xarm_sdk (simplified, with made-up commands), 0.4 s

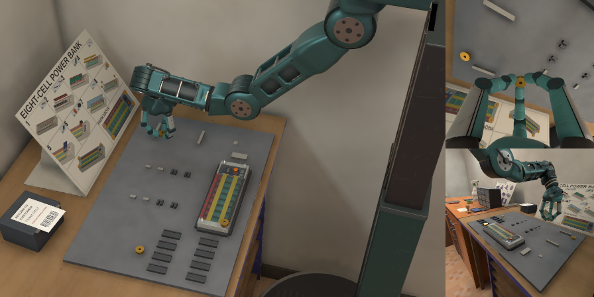R 563 -47 96, 0 1 -100, 3 100 1, 15, tips 0 -15 152, 15 9 152, -14 8 151. Base. Camera -17 1149 1267, 23 -69 -68, -95 -31 0
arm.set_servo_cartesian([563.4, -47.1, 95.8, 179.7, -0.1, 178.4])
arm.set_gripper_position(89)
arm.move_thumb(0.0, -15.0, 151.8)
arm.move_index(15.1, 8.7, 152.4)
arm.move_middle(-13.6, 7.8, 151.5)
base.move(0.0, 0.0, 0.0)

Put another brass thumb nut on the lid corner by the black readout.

arm.set_servo_cartesian([547.7, -41.0, 86.3, 179.7, -0.2, 220.3])
arm.set_gripper_position(5)
arm.move_thumb(0.0, -6.0, 147.6)
arm.move_index(1.2, -0.2, 144.4)
arm.move_middle(-2.0, 0.6, 144.9)
base.move(0.1, 0.0, 0.0)
